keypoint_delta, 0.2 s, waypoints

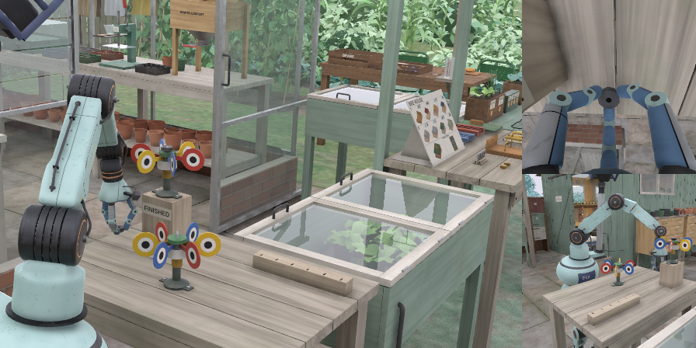R -379 794 2007, 10 99 4, -91 11 -40, 25, tips 0 -19 146, 17 10 146, -19 11 146. Base. Camera 852, 1 29 96, 100 -5 0

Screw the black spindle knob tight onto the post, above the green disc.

R510467457485503497513499505t500515493i482489489m518489490 B500500500
